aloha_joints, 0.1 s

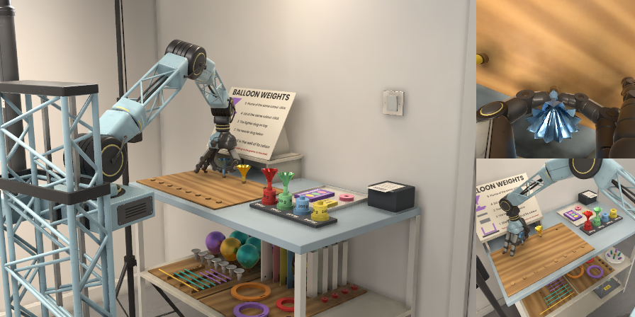R joints 0 53 19 71 -18 58 -77, 875 159 33, 0 0 -100, -16 99 0, 9, tips 0 -20 157, 30 112 167, 0 12 160, -30 111 168. Torso joints 451. Camera -1037 -1296 584, 79 57 -20, 58 -81 -1
[-0.006, 0.933, 0.336, 1.239, -0.314, 1.018, -1.349, 0.06, 0.000, -0.020, 0.157, 0.030, 0.112, 0.167, 0.000, 0.012, 0.160, -0.030, 0.111, 0.168, 0.451]

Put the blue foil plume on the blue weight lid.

[0.000, 0.913, 0.340, 1.243, -0.309, 1.033, -1.353, 0.00, 0.000, -0.016, 0.155, 0.030, 0.104, 0.172, 0.000, 0.005, 0.156, -0.030, 0.105, 0.172, 0.451]
